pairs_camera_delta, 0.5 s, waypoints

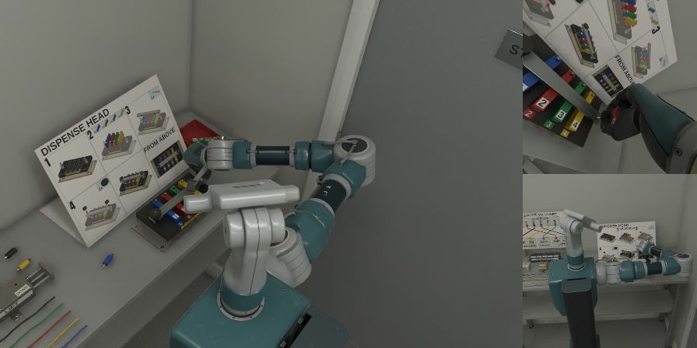R -168 -5 1661, 9 44 89, -78 -53 34, 12, tips 15 29 124, 15 66 125, 7 45 63, -10 42 56, -22 41 51. Base. Camera 1331, 12 -68 -73

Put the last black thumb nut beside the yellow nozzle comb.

position x=-1 y=+7 z=+8 grip=-12 thumb thumb_x=+2 thumb_y=+19 thumb_z=-6 index index_x=+3 index_y=-19 index_z=-6 middle middle_x=+0 middle_y=+0 middle_z=+0 ring ring_x=+0 ring_y=+0 ring_z=+0 little little_x=+1 little_y=-1 little_z=+1 | base forward=+0 left=+0 turn_left=+0.0
